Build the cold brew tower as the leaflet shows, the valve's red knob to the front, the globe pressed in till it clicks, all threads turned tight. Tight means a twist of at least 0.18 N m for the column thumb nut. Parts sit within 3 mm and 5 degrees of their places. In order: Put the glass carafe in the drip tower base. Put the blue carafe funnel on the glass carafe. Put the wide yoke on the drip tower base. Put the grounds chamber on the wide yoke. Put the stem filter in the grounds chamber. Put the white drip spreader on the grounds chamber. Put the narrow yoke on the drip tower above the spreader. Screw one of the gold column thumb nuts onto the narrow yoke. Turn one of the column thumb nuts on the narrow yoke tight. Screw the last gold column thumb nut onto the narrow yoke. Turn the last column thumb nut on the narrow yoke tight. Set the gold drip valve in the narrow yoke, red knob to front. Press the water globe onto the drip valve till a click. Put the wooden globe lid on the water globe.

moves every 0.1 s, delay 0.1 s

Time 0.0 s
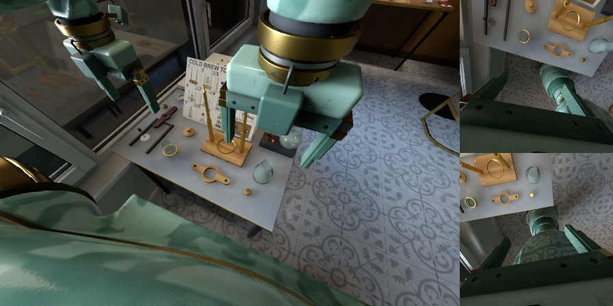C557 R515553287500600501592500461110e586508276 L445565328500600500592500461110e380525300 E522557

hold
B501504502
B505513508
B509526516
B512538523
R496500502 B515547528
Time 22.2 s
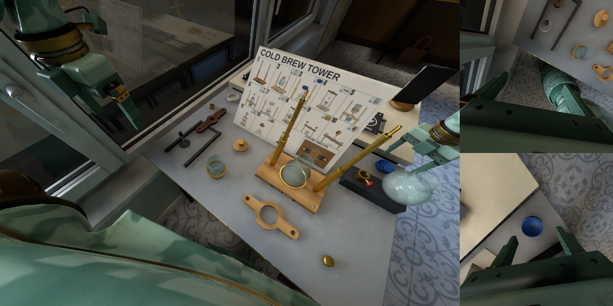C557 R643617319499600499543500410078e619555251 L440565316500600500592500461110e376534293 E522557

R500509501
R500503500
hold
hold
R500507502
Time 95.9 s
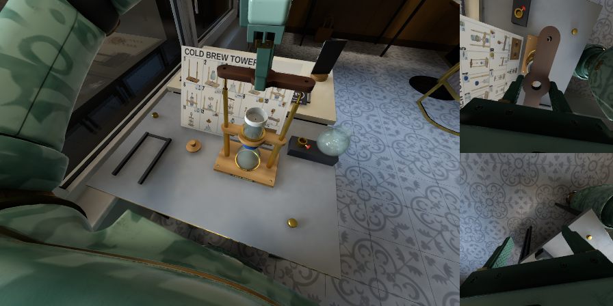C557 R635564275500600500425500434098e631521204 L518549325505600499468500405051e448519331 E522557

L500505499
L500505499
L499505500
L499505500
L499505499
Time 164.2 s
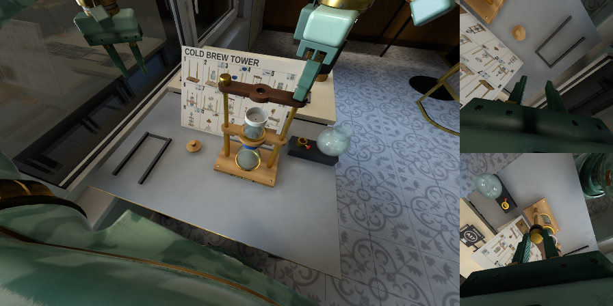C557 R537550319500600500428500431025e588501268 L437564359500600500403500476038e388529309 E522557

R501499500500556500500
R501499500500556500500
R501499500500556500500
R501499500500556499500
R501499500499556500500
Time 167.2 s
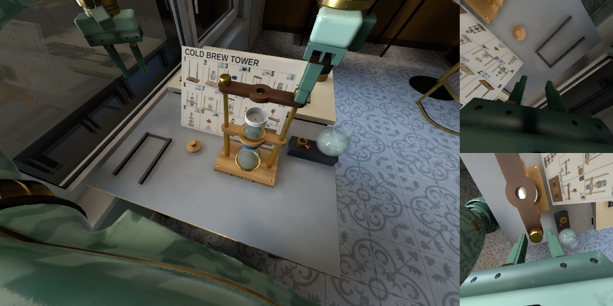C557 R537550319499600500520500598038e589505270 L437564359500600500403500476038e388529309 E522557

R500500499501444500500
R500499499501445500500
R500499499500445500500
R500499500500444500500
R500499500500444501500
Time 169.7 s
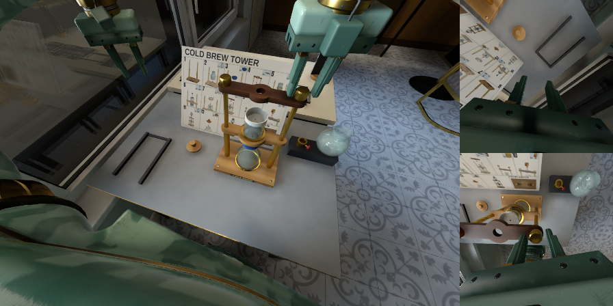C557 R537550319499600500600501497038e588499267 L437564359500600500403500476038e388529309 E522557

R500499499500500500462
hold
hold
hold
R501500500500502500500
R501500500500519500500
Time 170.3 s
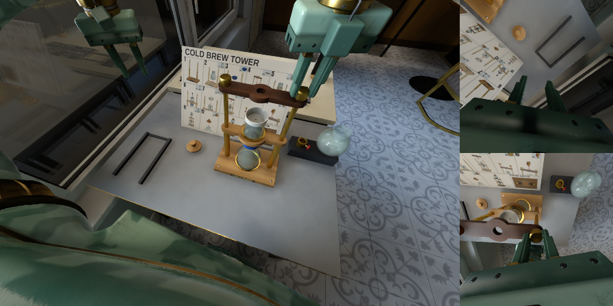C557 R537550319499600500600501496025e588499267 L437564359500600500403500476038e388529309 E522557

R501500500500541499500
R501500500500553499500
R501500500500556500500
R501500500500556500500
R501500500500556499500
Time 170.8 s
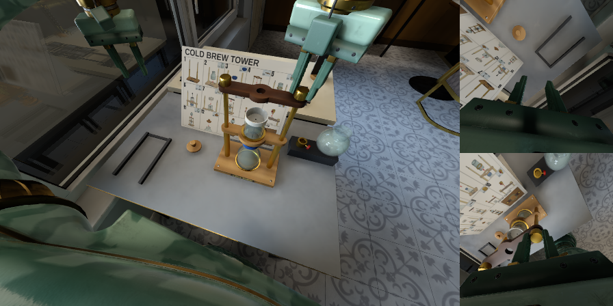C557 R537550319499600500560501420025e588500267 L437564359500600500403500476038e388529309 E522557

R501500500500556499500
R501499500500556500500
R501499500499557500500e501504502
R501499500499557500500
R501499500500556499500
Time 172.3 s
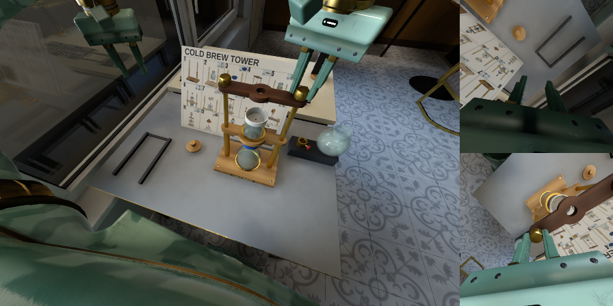C557 R537550319499600501438499578025e589503269 L436564359500600500403500476038e388529309 E522557

R500499499499555500500
R500499499500555500500
R501499499500556500500e501507504
R500499500499556500500
R500499500499556500500
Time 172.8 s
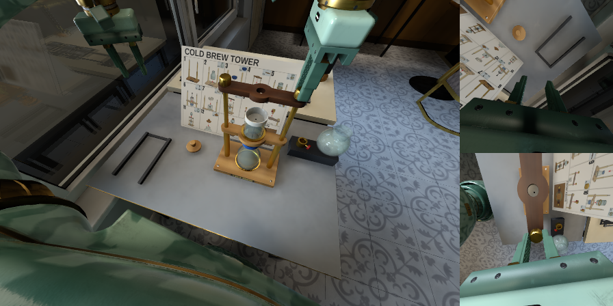C557 R537550319499600501535500594025e590506270 L436564358500600500403500476038e388529309 E522557

R500499500500555500500
R500499500500554500500
R500499500500537500500
R500499500500515500500
hold
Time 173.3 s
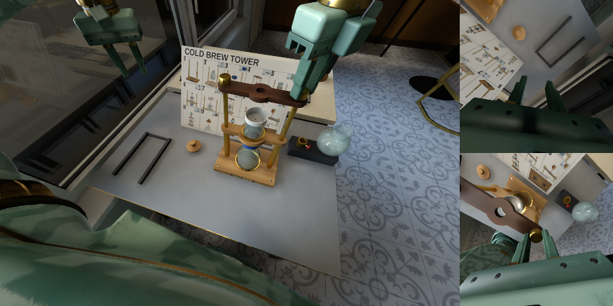C557 R537550319499600501589500545025e590508271 L436564358500600500403500476038e388529309 E522557

hold
R500499500500500500513
hold
hold
hold
R500500499500491500500
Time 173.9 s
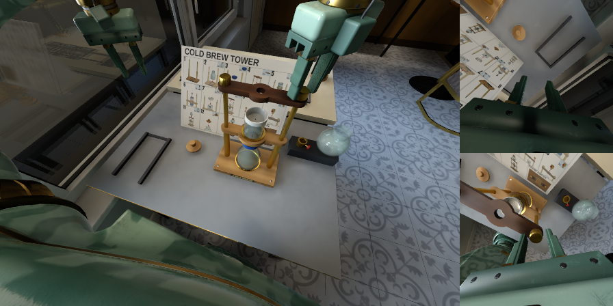C557 R537550319499600501590500544038e590508271 L436564358500600500403500476038e388529309 E522557

R500500499500470500500
R500499499500452500500
R500499499500445500500
R500499499500444500500
R500499499500444500500
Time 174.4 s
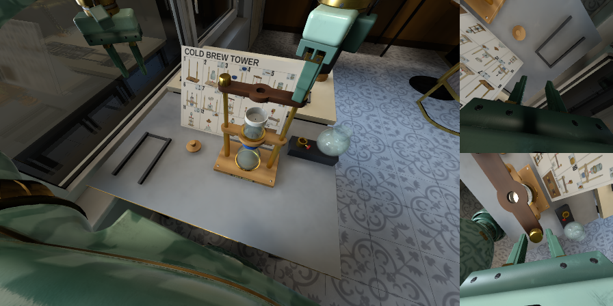C557 R537550319500600500539500592038e589505270 L436564358500600500403500476038e388529309 E522557

R500499500500445500500
R500499500500445501500
R500500499501445501500
R500500499501444500500
R500499499501444500500
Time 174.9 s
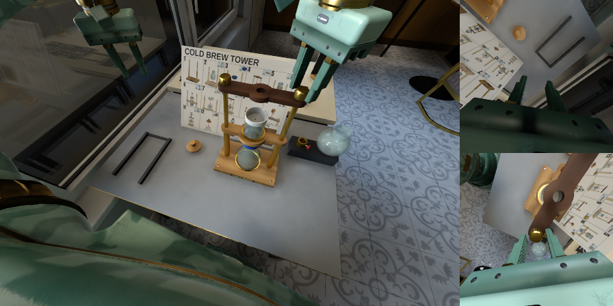C557 R537550319499600500441499581038e589503269 L436564358500600500403500476038e388529309 E522557

R500499500500445500500
R500499499500445500500
R500500499500445500500
R500500499500444500500
R500499500500444501500
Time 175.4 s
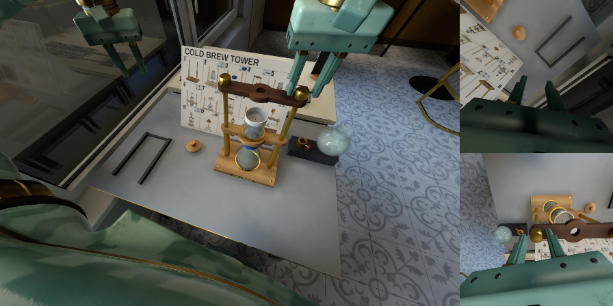C557 R537550319500600500400500491038e588501268 L436564358500600500403500476038e388529309 E522557

R500499500500445501500
R500499499501445500500
R500499499501444500500
R500499499500444500500
R500500500500445501500
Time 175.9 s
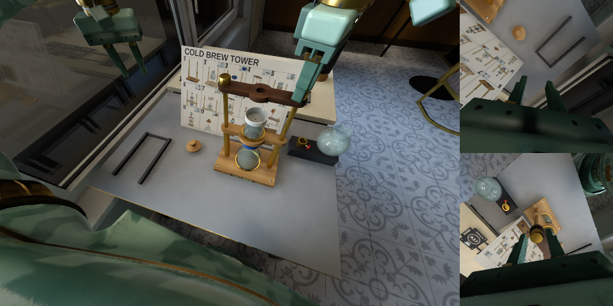C557 R537550319500600501457501410038e588500267 L436564358500600500403500476038e388529309 E522557

R500500500500445501500
R500500499500445500500
R500499499500444500500
R500499499500444500500
R500499499500445500500
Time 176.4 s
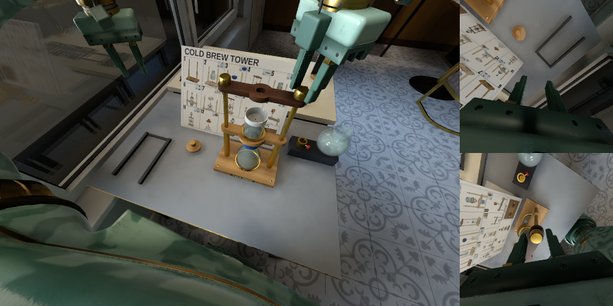C557 R537550319499600500556501417038e588499267 L436564358500600500403500476038e388529309 E522557

R500499499500445500500
R500499500500444500500
R500500500500453500500
R500500499500475500500
R500499499500492500500
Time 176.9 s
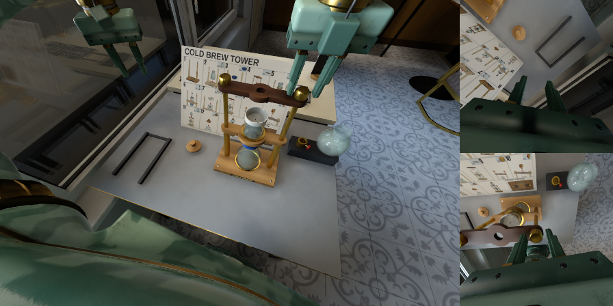C557 R537550319500600500600500495038e587499267 L436564358500600500403500476038e388529309 E522557

hold
R500500500500500500462
hold
hold
R501499499
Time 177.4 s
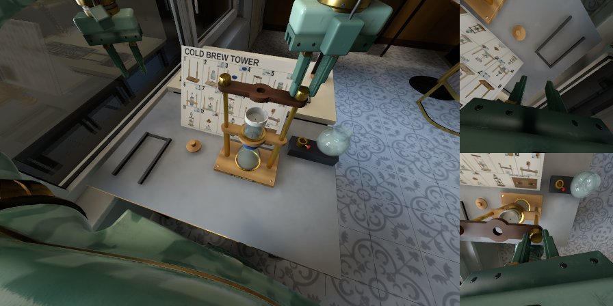C557 R537550319500600500600500498025e587499267 L436564358500600500403500476038e388529309 E522557

R501499499500509500500
R501499499500530500500
R501499499500548500500
R501499499500555500500
R500499499500556499500
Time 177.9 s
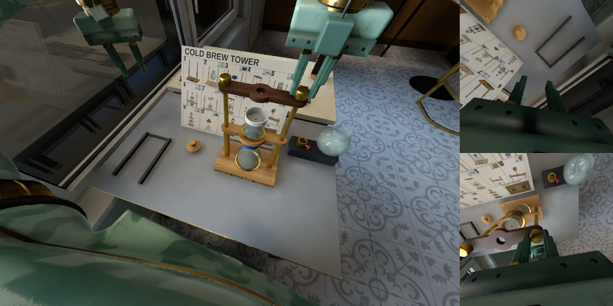C557 R537550319499600500587501451025e588499267 L436564358500600500403500476038e388529309 E522557

R500499499500557499500
R500499499500556500500
R501499499500556500500
R501499499500556500500
R500499500500556499500
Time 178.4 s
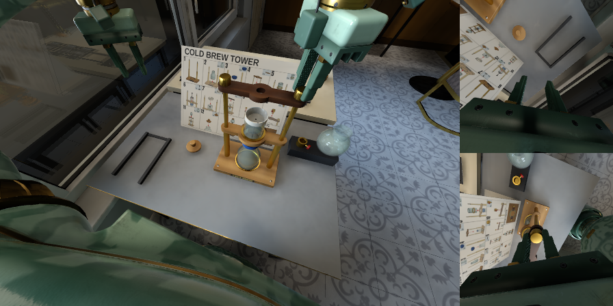C557 R537550319499600501501501400025e588500267 L436564358500600500403500476038e388529309 E522557

R500499500499555499500
R500499500500555500500
R500499500500556500500
R501499500500556500500e502506503
R501499500500555500500
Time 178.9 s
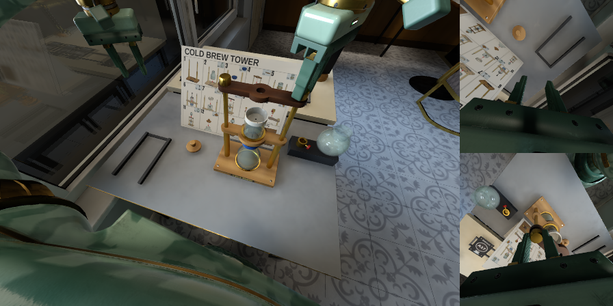C557 R537550319499600500415500448025e588501268 L436564358500600500403500476038e388529309 E522557

R501499500500555500500
R500499500500556500500
R501499500500556500500
R501499500500556500500
R501499500499555499500
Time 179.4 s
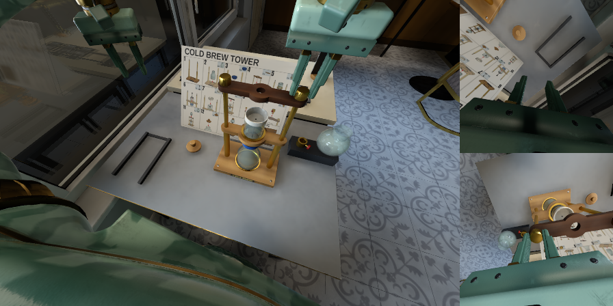C557 R537550319499600501412499547025e589503269 L436564358500600500403500476038e388529309 E522557

R501499500499555500500
R501499500500556499500
R501499500500556499500
R501499500500555499500
R501499500500555500500
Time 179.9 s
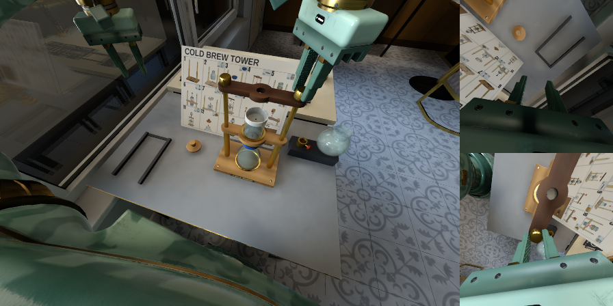C557 R536550319499600501495499600025e590505270 L436564358500600500403500476038e388529309 E522557

R501499500500556500500
R501499500499556500500
R501499499499556500500
R501499499500547500500
R501499499500526500500
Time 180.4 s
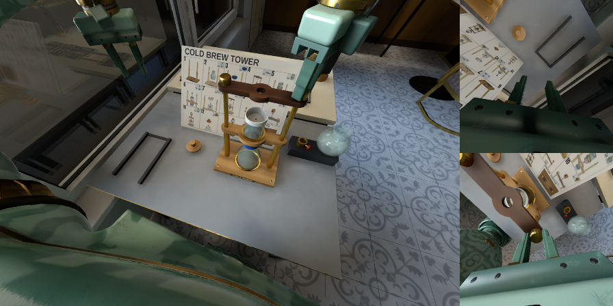C557 R537550319499600501582500557025e590507270 L436564358500600500403500476038e388529309 E522557

hold
hold
R501499499500500500513
hold
hold
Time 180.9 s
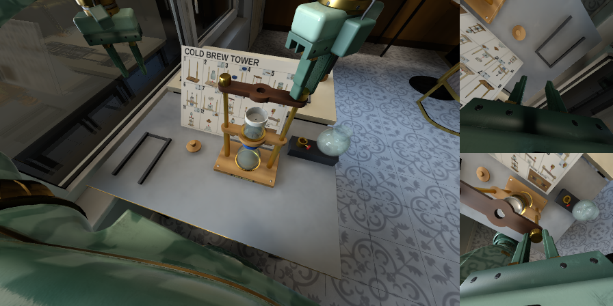C557 R537550319499600501590500544038e590507270 L436564358500600500403500476038e388529309 E522557

hold
R499499500500498500500
R500499500500481500500
R500499499500459500500
R500499499500447500500
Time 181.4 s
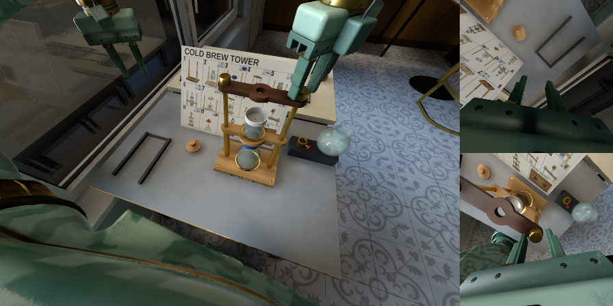C557 R537550319499600501579500561038e590506270 L436564358500600500403500476038e388529309 E522557

R500499499500445500500
R499500499500445500500
R500500499501444500500
R500499499501444500500
R500499499500445500500
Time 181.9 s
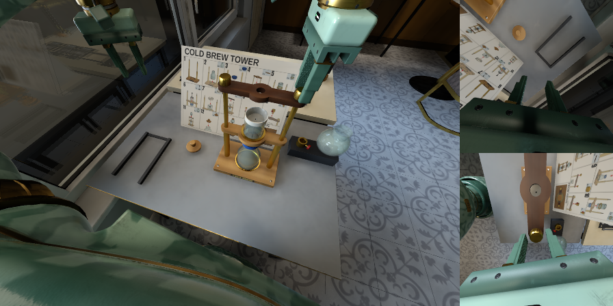C557 R537550319499600501489499599038e589504269 L436564358500600500403500476038e388529309 E522557

R500500500500445500500
R500499500500444500500
R500499499500444500500
R500499499500445501500
R500500499501445501500
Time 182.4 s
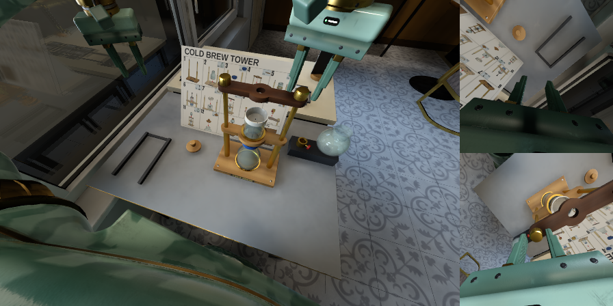C557 R537550319500600500409500541038e588502268 L436564358500600500403500476038e388529309 E522557

R500500500501444500500
R500499499500444500500
R500499499500445500500
R500499500500445500500
R500499500500445501500
